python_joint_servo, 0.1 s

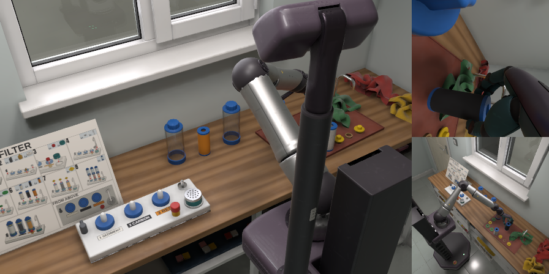R joints -1 57 -52 86 4 9 -9, 532 -443 944, -33 -62 -71, 89 -47 0, 39, tips 16 19 124, 24 73 125, 6 73 125, -10 43 56, -22 42 51. Torso joints 667. Base. Camera -507 595 1868, 70 -37 -61, -49 -87 -4
arm.servo_j([-0.012, 1.003, -0.912, 1.505, 0.066, 0.151, -0.162])
arm.gripper.move(0.039)
arm.move_thumb(0.016, 0.019, 0.124)
arm.move_index(0.024, 0.073, 0.125)
arm.move_middle(0.006, 0.073, 0.125)
arm.move_ring(-0.010, 0.043, 0.056)
arm.move_little(-0.022, 0.042, 0.051)
torso.move(0.667)
base.move(0.000, 0.000, 0.000)

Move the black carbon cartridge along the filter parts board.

arm.servo_j([0.017, 0.983, -0.871, 1.585, 0.046, 0.039, -0.194])
arm.gripper.move(0.024)
arm.move_thumb(0.016, 0.034, 0.122)
arm.move_index(0.023, 0.066, 0.124)
arm.move_middle(0.006, 0.066, 0.124)
arm.move_ring(-0.010, 0.044, 0.056)
arm.move_little(-0.021, 0.041, 0.052)
